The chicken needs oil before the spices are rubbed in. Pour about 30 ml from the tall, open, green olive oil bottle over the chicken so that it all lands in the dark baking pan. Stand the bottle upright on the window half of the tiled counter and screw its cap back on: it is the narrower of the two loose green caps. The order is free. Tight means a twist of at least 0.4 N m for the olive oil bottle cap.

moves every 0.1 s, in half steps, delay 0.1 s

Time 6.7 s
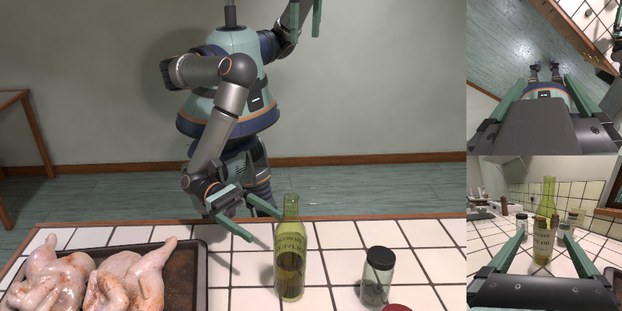C529 R510622391568500427427500432080e500561457 L545553496500600500427500432080e565515561

R512504487e510510506
R524508473e525524514
R536514460e529534518
R542516452e529546518
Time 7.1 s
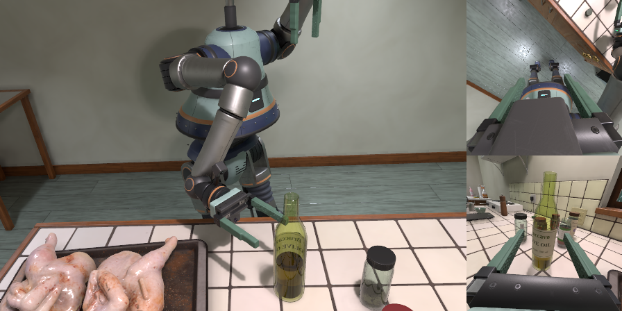C529 R515623386569500427427500431080e503566459 L545553496500600500427500432080e565515561

R545518449e530550521
R545514452e525550520
R535514461499502501500e519542517
R524510473e511532512
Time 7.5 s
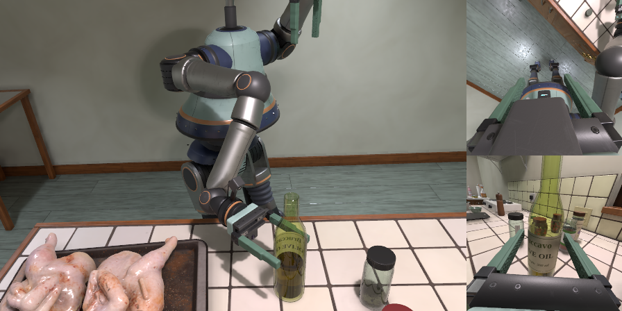C529 R524627376569500427427500431080e508576463 L545553496500600500427500432080e565515561

R512506487e508516509
hold
hold
R500500500
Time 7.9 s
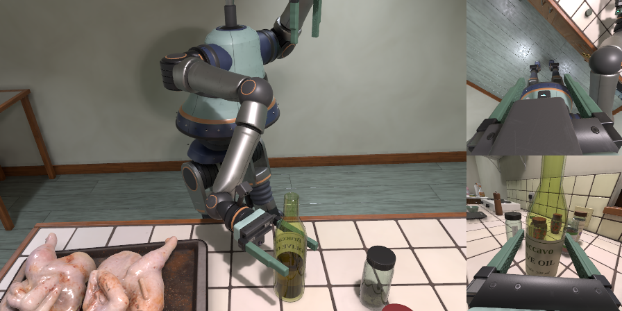C529 R525627374568500427427500432080e509578464 L545553496500600500427500432080e566514561

R500500500500500500460
R500498500500500500460
R500500500500500500460
R500500500500500500460
R500500500500500500460
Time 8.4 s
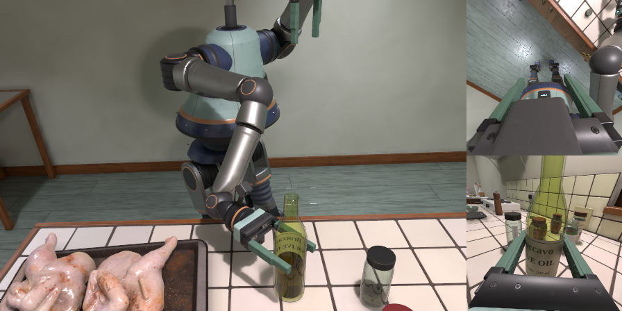C529 R525627374568500427427500432062e509578464 L545553496500600500427500432080e566514561

R501500501500500500490
R501500501500500500490
R501500501500500500490
hold
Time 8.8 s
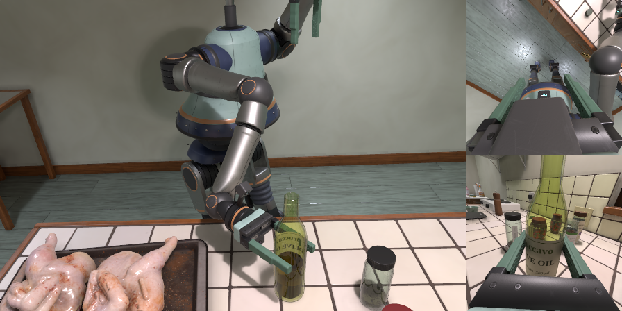C529 R525627374568500427427500432062e509578464 L545553496500600500427500432080e566514561

hold
hold
hold
R500484500e507498507
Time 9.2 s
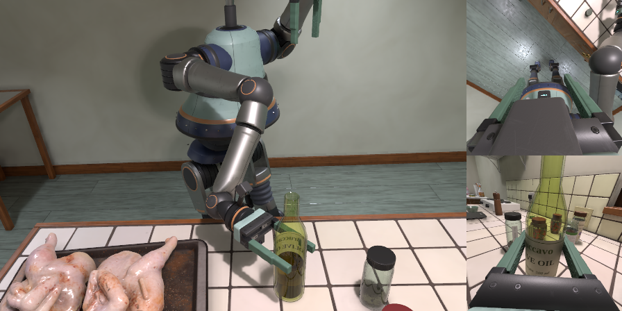C529 R525627374568500427427500432062e509578464 L545553496500600500427500432080e566514561

R500464500e517492520
R500434497
R496418499498502496500
R473424497503506487500
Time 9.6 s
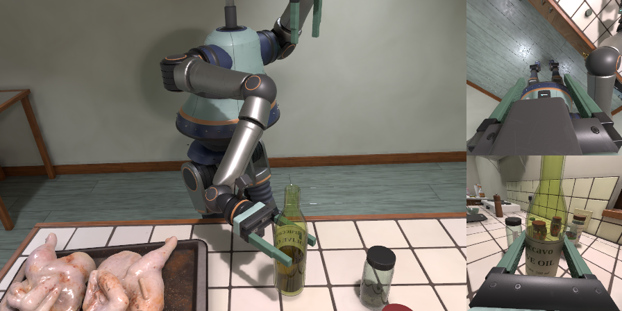C529 R525619374568500427427500432062e513573468 L545553496500600500427500432080e565515561

R454434494506512478500
R439460494508516473500
R435484495509516468500 L499500501
R432496496509516468500
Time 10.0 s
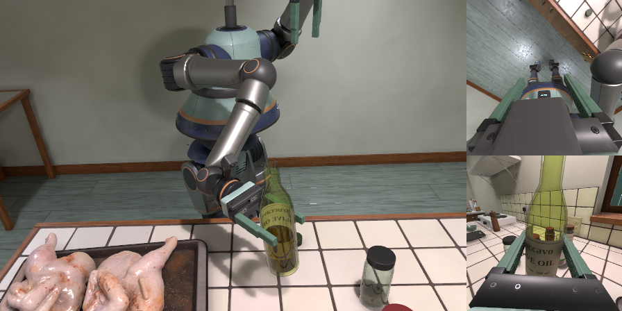C529 R515608374561494421422516439062e510567466 L545553496500600500427500432080e565515561

R433500494511518470500e489506488
R432500496511518470500e500520497
R433500497510518471500e497518495
R432500496509518468500e497516495
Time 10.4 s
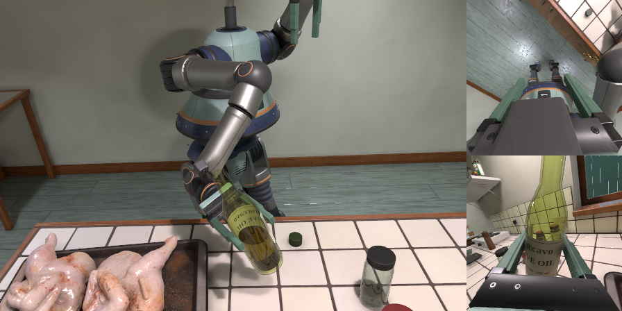C529 R500608372548488413422539451062e508569463 L545553496500600500427500432080e565515561

R430502494509518468500e494512492
R430502494511518470500e494514492
R432502496511516470500e494510492
R433502497511516470500e497510495
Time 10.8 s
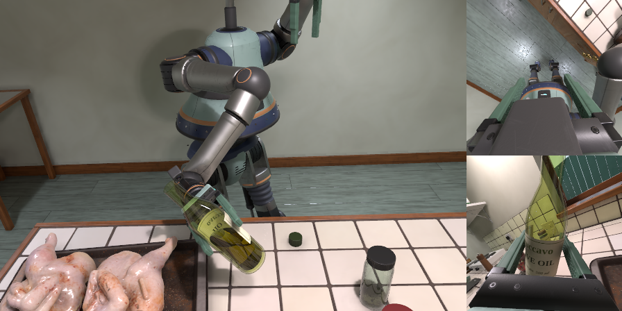C529 R486609371534485407428560464062e507572462 L545553496500600500427500432080e565515561

R430502497511518470500e491506492 Le500502500
R430502497509518468500e491510492
R430504497509518468500e488504489
R432500496509518468500
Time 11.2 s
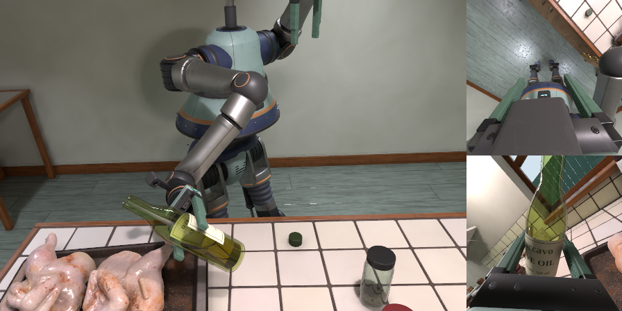C529 R471610370519487403440577478062e505574460 L545553496500600500427500432080e565515561

R433502497511518470500
R430506497511518470500
R433506497511518470500
R435504498511516470500
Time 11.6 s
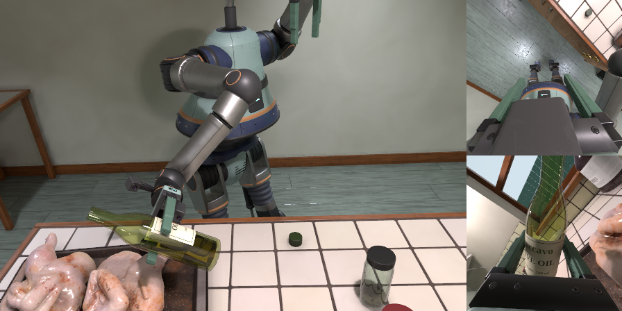C529 R456612369504492400457590491062e499569455 L545553496500600500427500432080e565515561

R436504500509516468500
R449506500507512474500
R467506501504508477500
R484506500502506480500
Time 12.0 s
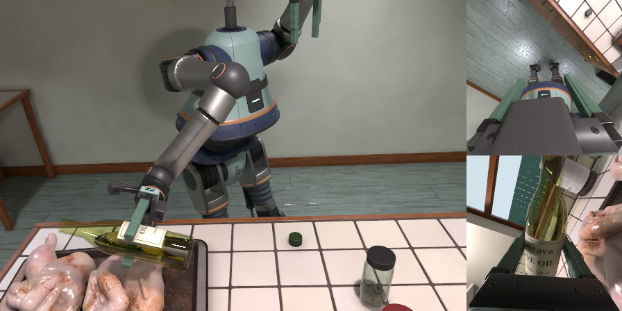C529 R444613369493499400477597501062e493564452 L545553496500600500427500432080e565515561

R494506500500502484500
R500506500499500486500
R500504500499500489500e501508499
R501502501
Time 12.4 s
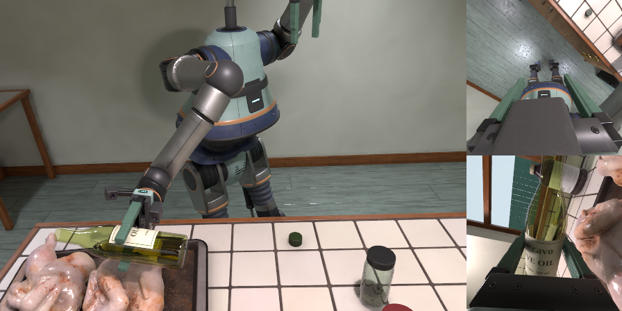C529 R442615369491500400488599501062e491564451 L545553496500600500427500432080e565515561

hold
hold
hold
hold
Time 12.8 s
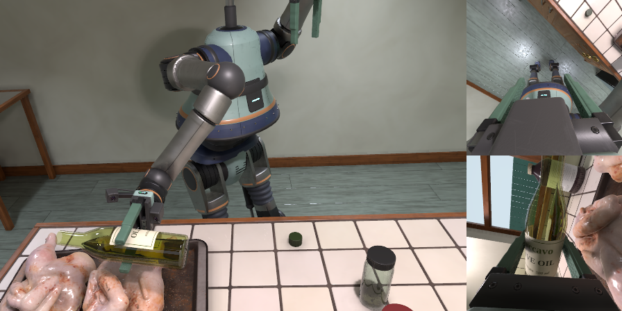C529 R442616369491500400489599501062e492564451 L545553496500600500427500432080e565515561

hold
R500496500499500499500
hold
hold
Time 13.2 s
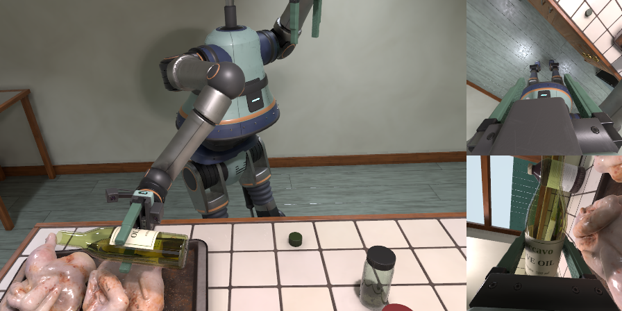C529 R442616369491500400490599501062e492564451 L545553496500600500427500432080e565515561

hold
hold
hold
hold
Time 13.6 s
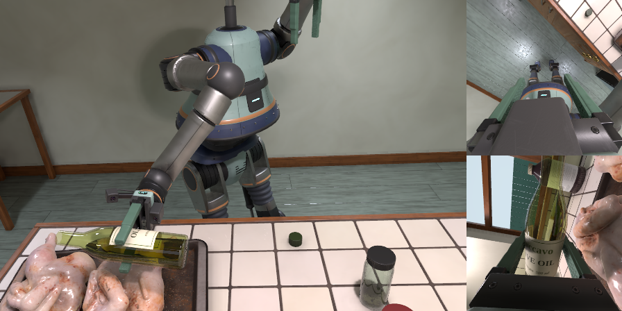C529 R442616369491500400490599501062e492564451 L545553496500600500427500432080e565515561

hold
hold
hold
hold
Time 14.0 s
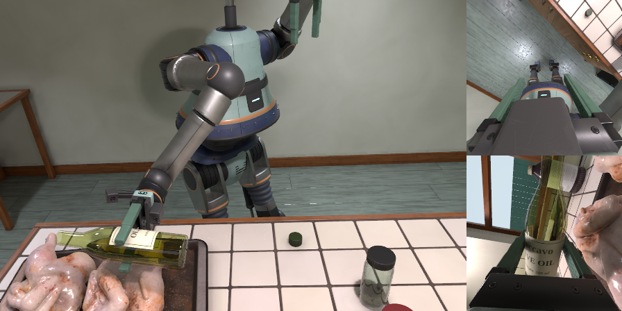C529 R442616369491500400490599501062e492564451 L545553496500600500427500432080e565515561

hold
hold
hold
R500498503500500497500
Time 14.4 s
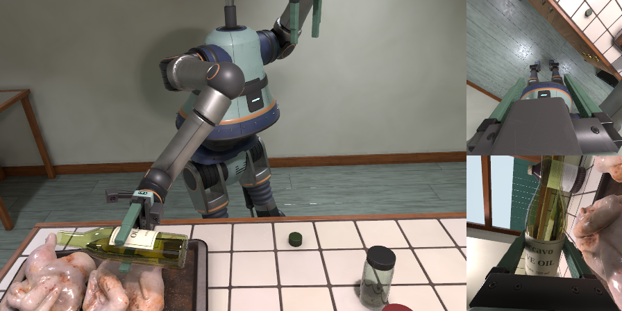C529 R442616369491500400490599501062e492564451 L545553496500600500427500432080e565515561

R501498501499500492500
R500496500499500483500e501500501
R500496500499500483500
R500498503499500489500e506508502
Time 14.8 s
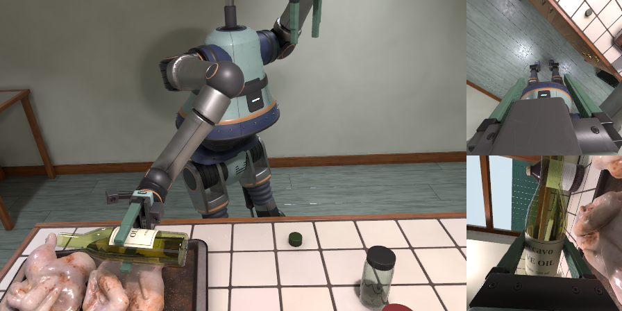C529 R442616369491500400498600500062e492564451 L545553496500600500427500432080e565515561

R499498501498500493500
R500498500500500494500
hold
R501496501499500499500
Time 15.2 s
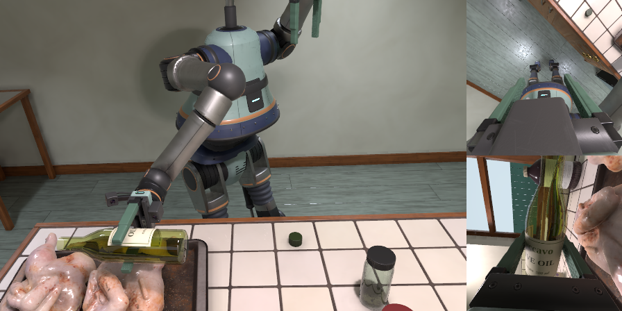C529 R442616369491500400503600500062e492565451 L545553496500600500427500432080e565515561

hold
hold
hold
hold
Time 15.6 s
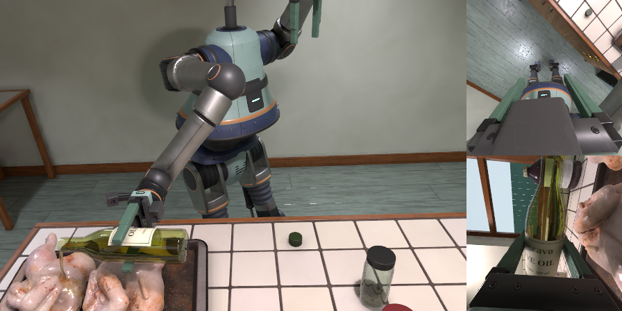C529 R442616369491500400503600500062e492565451 L545553496500600500427500432080e565515561

hold
hold
hold
hold
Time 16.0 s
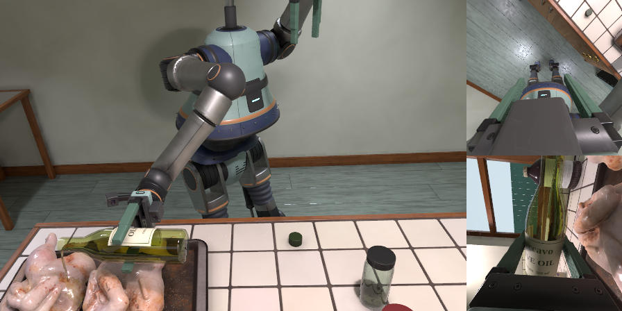C529 R442616369491500400503600500062e492565451 L545553496500600500427500432080e565515561

hold
hold
hold
hold
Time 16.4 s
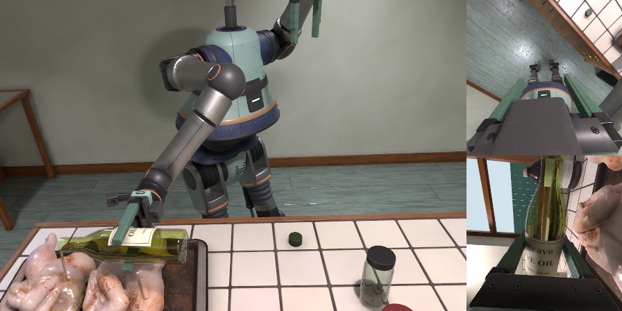C529 R442616369491500400503600500062e492565451 L545553496500600500427500432080e565515561

R500498500500500503500
R500498500502500507500
R500496500502500515500
R500496503501500520500
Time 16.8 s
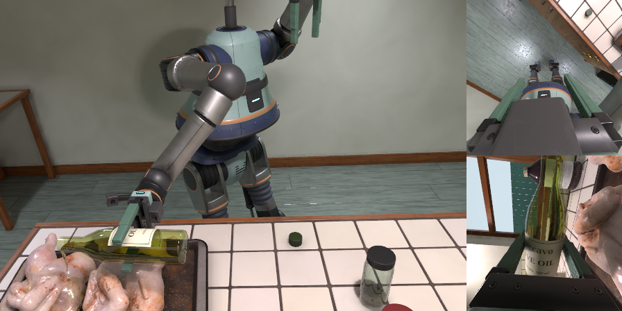C529 R442616369491500400499600501062e493566452 L545553496500600500427500432080e565515561

R500498503500500516500
hold
hold
hold
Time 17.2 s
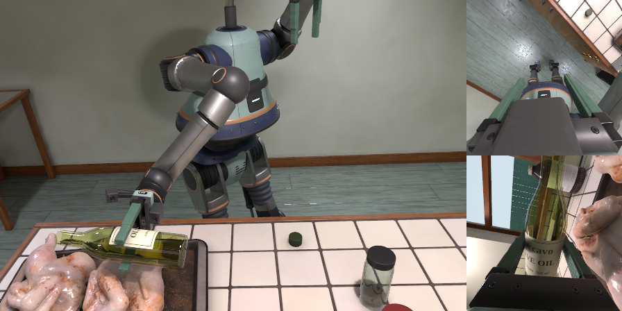C529 R442616369491500400489599501062e495567452 L545553496500600500427500432080e565515561

hold
hold
hold
hold
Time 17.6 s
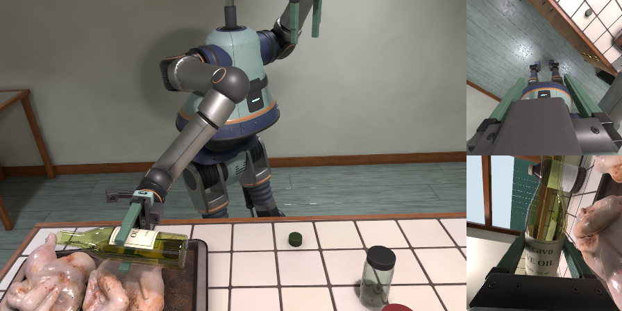C529 R442616369491500400489599501062e495567452 L545553496500600500427500432080e565515561

hold
hold
hold
hold
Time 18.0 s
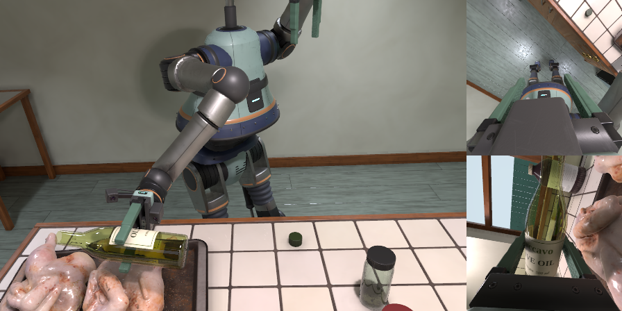C529 R442616369491500400489599501062e495567452 L545553496500600500427500432080e565515561

hold
hold
hold
hold
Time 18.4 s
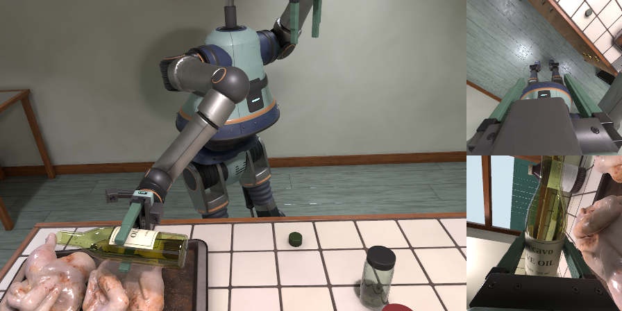C529 R442616369491500400489599501062e495567452 L545553496500600500427500432080e565515561

hold
hold
hold
hold
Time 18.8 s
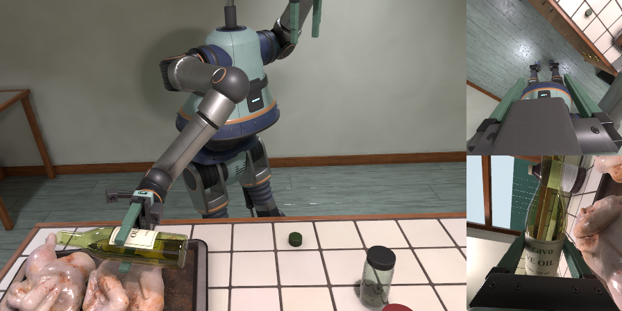C529 R442616369491500400489599501062e495567452 L545553496500600500427500432080e565515561

hold
hold
hold
hold
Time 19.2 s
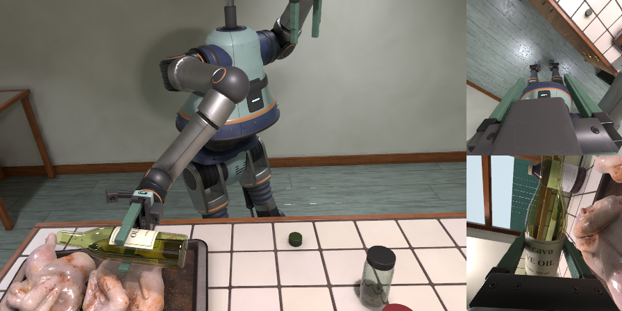C529 R442616369491500400489599501062e495567452 L545553496500600500427500432080e565515561

hold
hold
hold
hold
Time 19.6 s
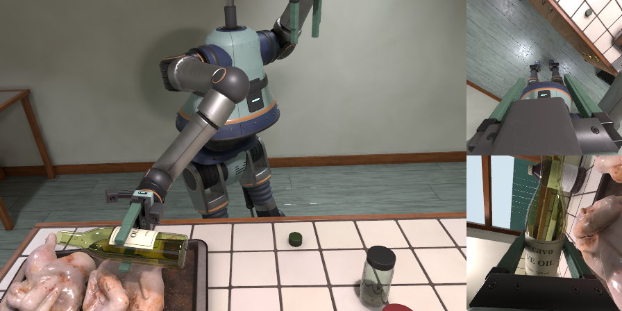C529 R442616369491500400489599501062e495567452 L545553496500600500427500432080e565515561

hold
hold
hold
hold
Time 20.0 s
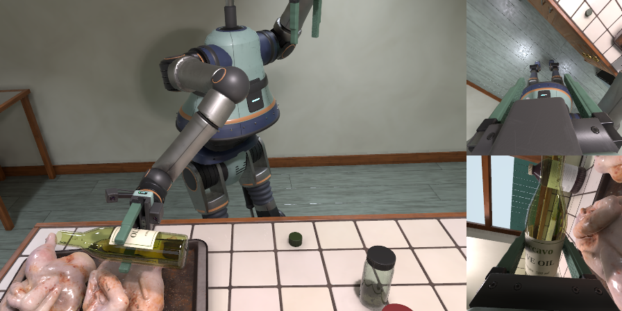C529 R442616369491500400489599501062e495567452 L545553496500600500427500432080e565515561

hold
hold
hold
hold
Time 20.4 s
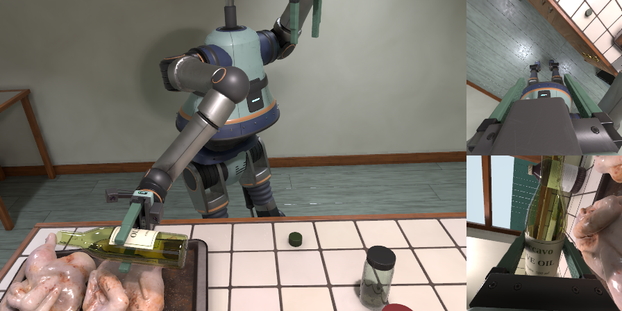C529 R442616369491500400489599501062e495567452 L545553496500600500427500432080e565515561

hold
hold
hold
hold
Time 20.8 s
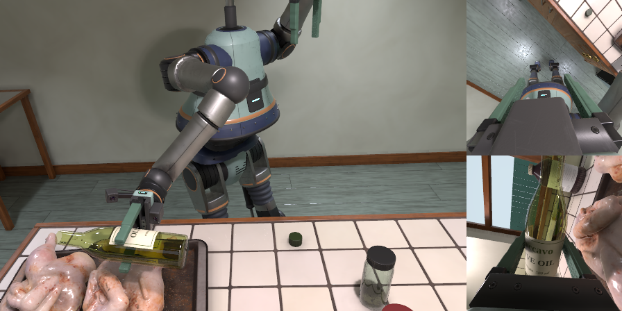C529 R442616369491500400489599501062e495567452 L545553496500600500427500432080e565515561

hold
hold
hold
hold
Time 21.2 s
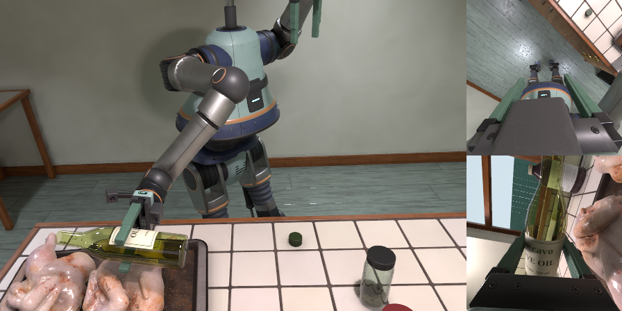C529 R442616369491500400489599501062e495567452 L545553496500600500427500432080e565515561

hold
hold
hold
hold
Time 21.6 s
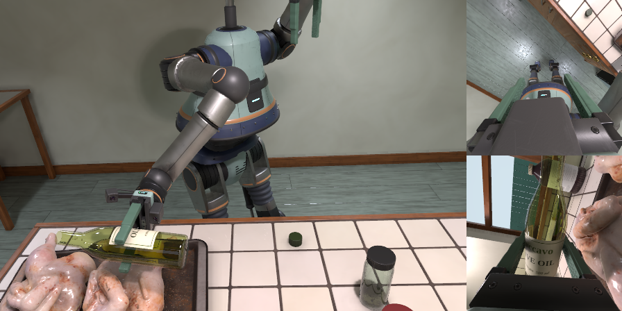C529 R442616369491500400489599501062e495567452 L545553496500600500427500432080e565515561

hold
hold
hold
hold
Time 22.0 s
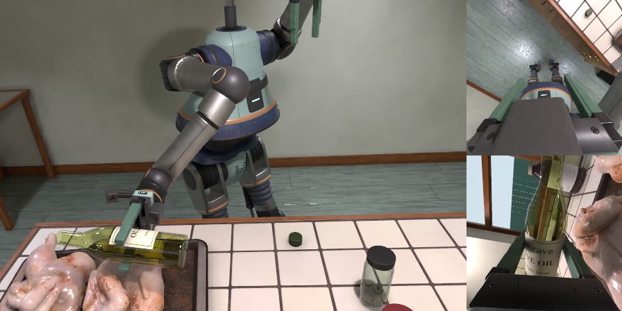C529 R442616369491500400489599501062e495567452 L545553496500600500427500432080e565515561

hold
hold
hold
hold
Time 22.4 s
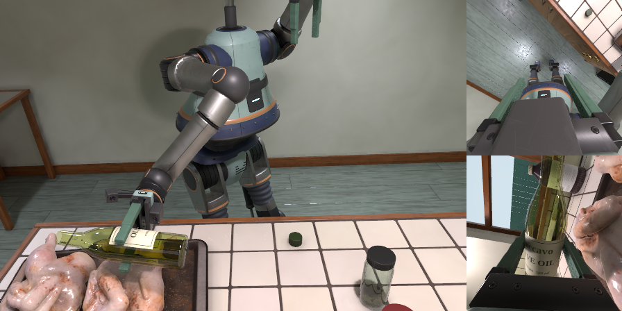C529 R442616369491500400489599501062e495567452 L545553496500600500427500432080e565515561

hold
hold
hold
hold
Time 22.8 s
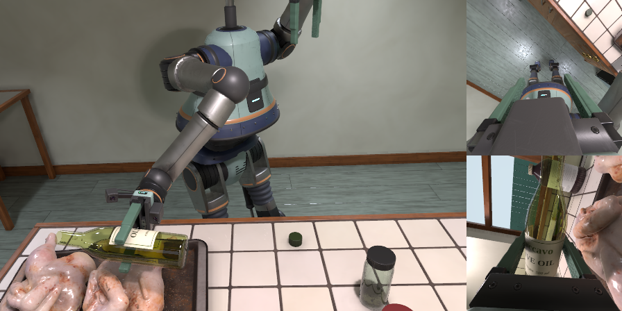C529 R442616369491500400489599501062e495567452 L545553496500600500427500432080e565515561

hold
hold
hold
hold
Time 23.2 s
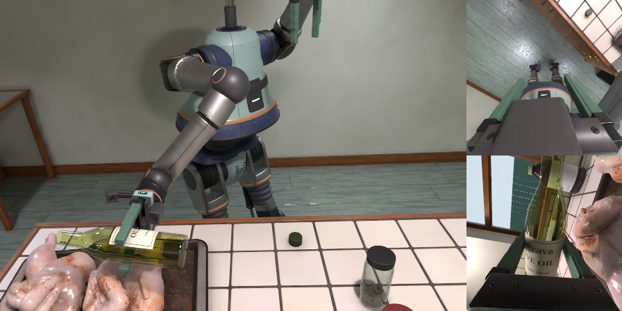C529 R442616369491500400489599501062e495567452 L545553496500600500427500432080e565515561

hold
hold
hold
hold
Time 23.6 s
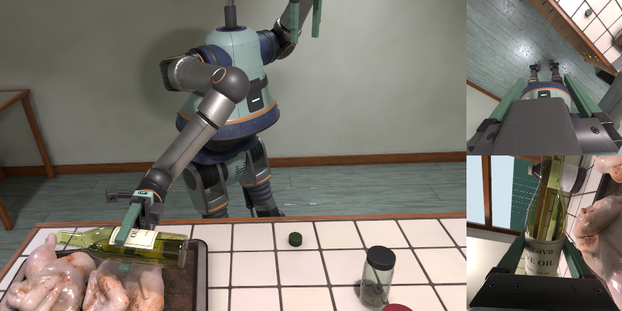C529 R442616369491500400489599501062e495567452 L545553496500600500427500432080e565515561

hold
hold
hold
hold
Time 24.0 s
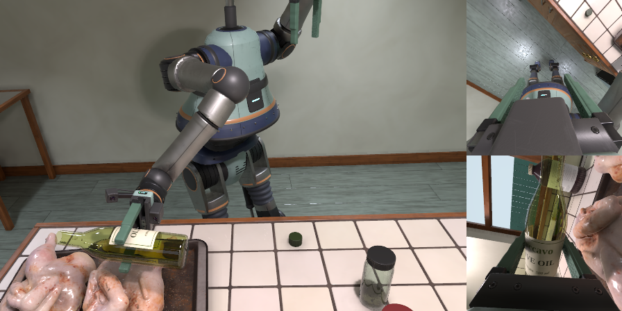C529 R442616369491500400489599501062e495567452 L545553496500600500427500432080e565515561

hold
hold
hold
hold
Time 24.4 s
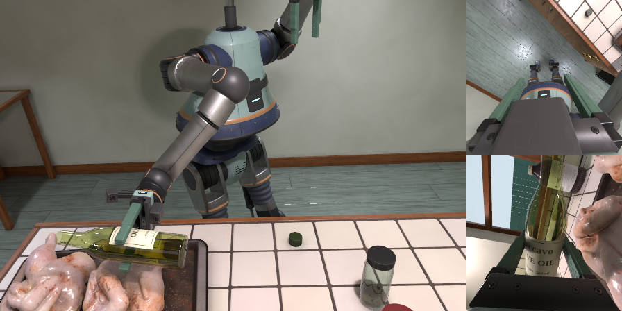C529 R442616369491500400489599501062e495567452 L545553496500600500427500432080e565515561

hold
hold
hold
hold
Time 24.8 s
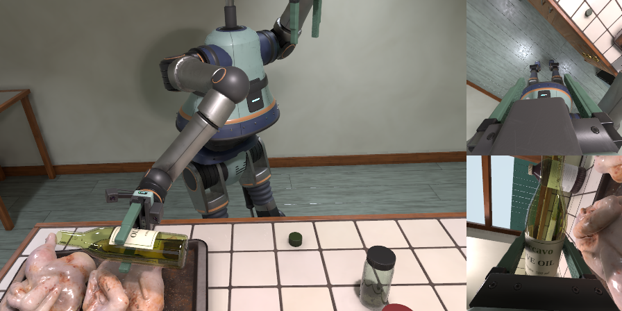C529 R442616369491500400489599501062e495567452 L545553496500600500427500432080e565515561

hold
hold
hold
hold
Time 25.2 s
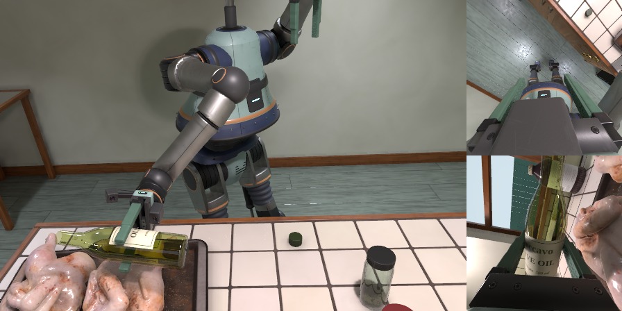C529 R442616369491500400489599501062e495567452 L545553496500600500427500432080e565515561

hold
hold
hold
hold
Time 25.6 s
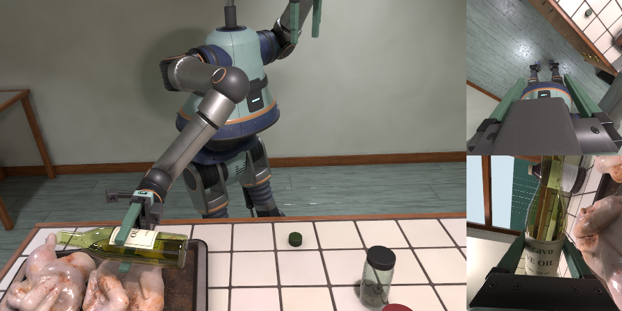C529 R442616369491500400489599501062e495567452 L545553496500600500427500432080e565515561

hold
hold
hold
hold
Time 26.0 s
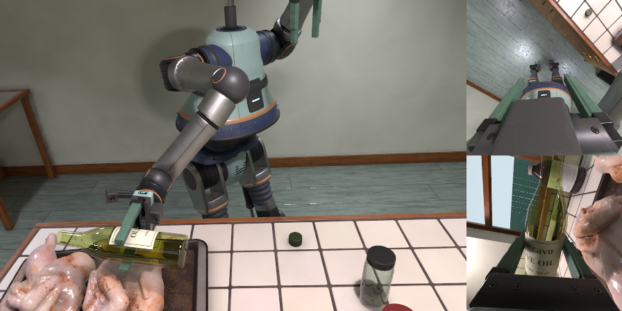C529 R442616369491500400489599501062e495567452 L545553496500600500427500432080e565515561

hold
hold
hold
hold
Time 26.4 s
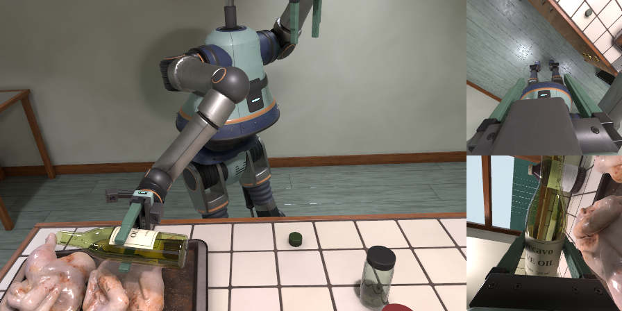C529 R442616369491500400489599501062e495567452 L545553496500600500427500432080e565515561

hold
hold
hold
hold
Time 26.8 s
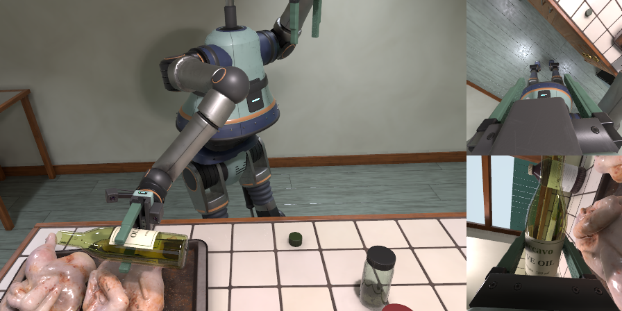C529 R442616369491500400489599501062e495567452 L545553496500600500427500432080e565515561

hold
hold
hold
hold
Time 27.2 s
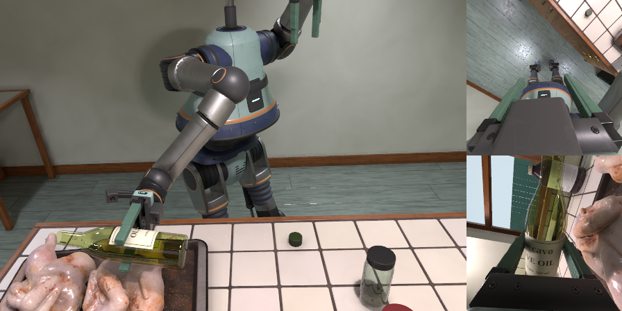C529 R442616369491500400489599501062e495567452 L545553496500600500427500432080e565515561

hold
hold
hold
hold
